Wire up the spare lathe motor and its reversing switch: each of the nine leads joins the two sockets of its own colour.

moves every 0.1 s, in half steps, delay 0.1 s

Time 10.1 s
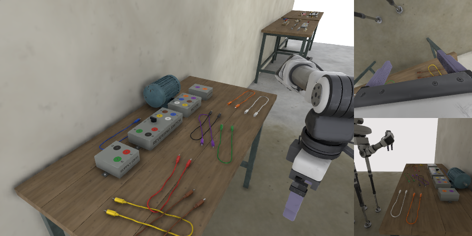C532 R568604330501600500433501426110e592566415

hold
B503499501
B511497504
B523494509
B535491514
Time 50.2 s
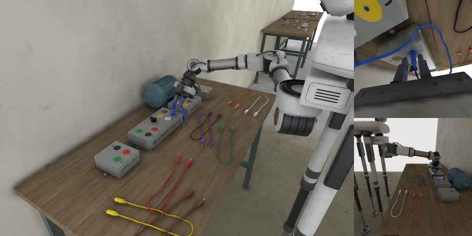C532 R501647503458580458570499429024e609584496

R571454554
R584466561498496501500
R590482562498496501500
R591492561498496501506
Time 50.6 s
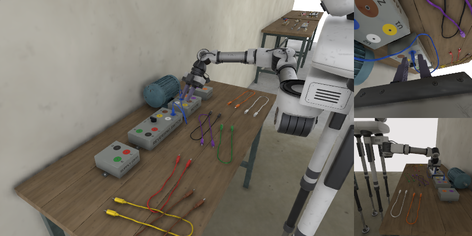C532 R514637513458580457571500430024e618581494

R593502560498496501500
R594508562498496501500
R594514562498496501500
R593516560498496501500
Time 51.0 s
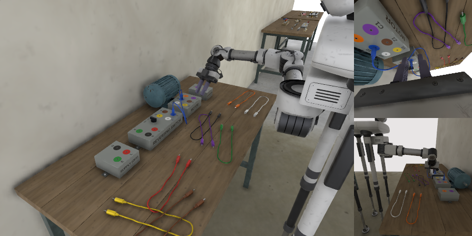C532 R534637526458579455573500432024e626584492

R592520558498496501500
R591526557
R591530557499498503500
R591534557499496503500
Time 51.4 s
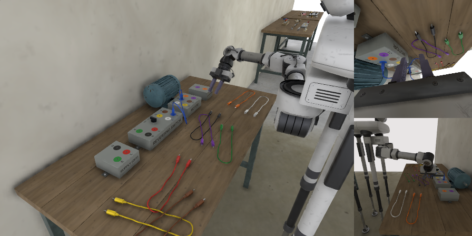C532 R553641539459578453575500433030e629589492

R589540556
R582546553500496500500
R570550543
R556554535498498501500
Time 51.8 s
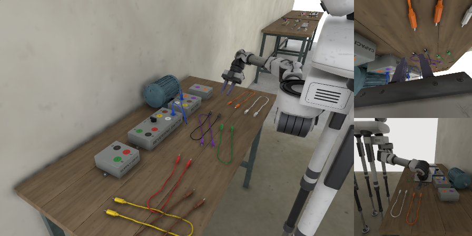C532 R572648550458577452576501435030e627596494

R536552523
R518544513499498498500
R506526506
R501510502
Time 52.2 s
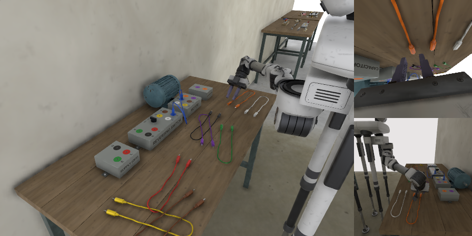C532 R580658556459576451577500436030e619603496

hold
hold
R495506496500502500491
R492516490
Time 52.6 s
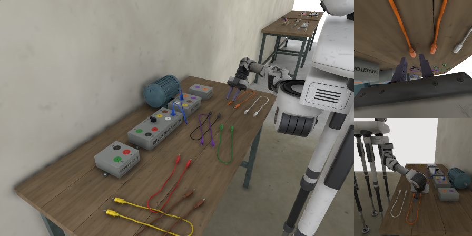C532 R581660556459577450577500437030e618604496

R494520490
R497518495
R497514499
R498508501
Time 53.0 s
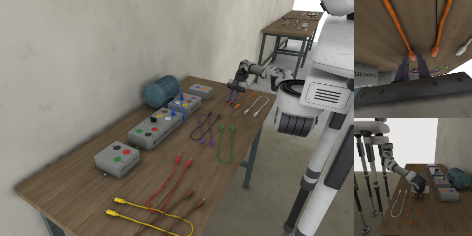C532 R579663554459577451577500436021e621605495

R500504500
hold
R500500500500502500479
hold
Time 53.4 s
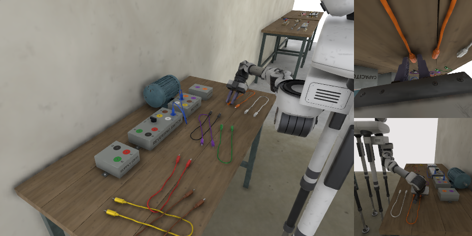C532 R579664554459577451577500436021e621606495

R500500500
hold
hold
hold
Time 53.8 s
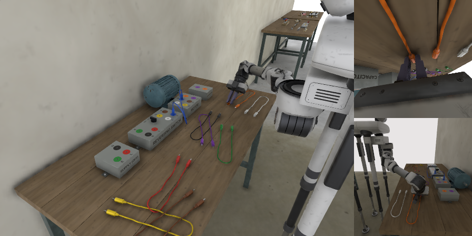C532 R579664554458577451576500435013e621606495

R500490500500498500500
R497468499502498499500
R491452500507494496500
R488446500513486490500
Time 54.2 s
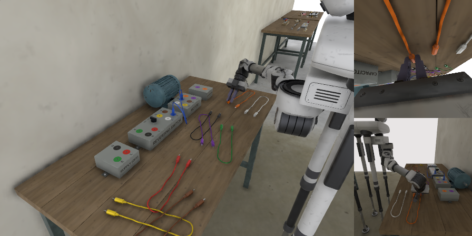C532 R579660554459577451577500436012e622604495

R483448498518478488500
R478446498522474486500
R475446500523474485500
R473446501524474486500
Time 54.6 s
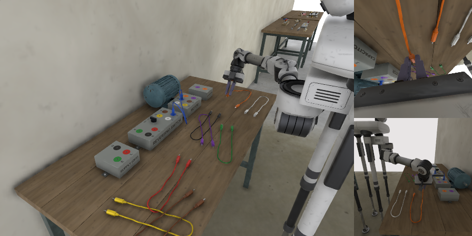C532 R575649554474587457586500449012e623594495

R470448500525472488500
R469448499526472490500
R468450500526474490500
R468450500527474492500
